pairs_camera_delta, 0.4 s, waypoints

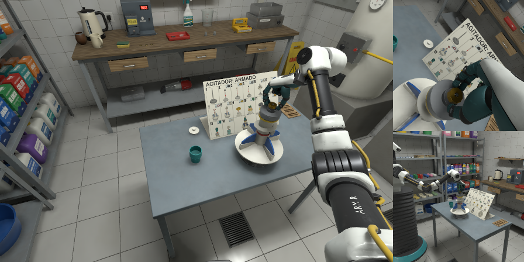R 294 -103 723, 0 72 69, -64 -53 55, 32, tips 15 23 125, 23 70 126, 6 71 126, -10 40 66, -22 39 60. Base. Head -18 42. Camera 733, 1 -72 -70

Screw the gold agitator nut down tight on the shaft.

position x=-1 y=-2 z=+1 rotation rx=+0.3 ry=-19.1 rz=-18.2 thumb thumb_x=+0 thumb_y=+0 thumb_z=+0 index index_x=+0 index_y=+0 index_z=+0 middle middle_x=+0 middle_y=+0 middle_z=+0 ring ring_x=+0 ring_y=+0 ring_z=+0 little little_x=+1 little_y=+0 little_z=-1 | base forward=+0 left=+0 turn_left=+0.0
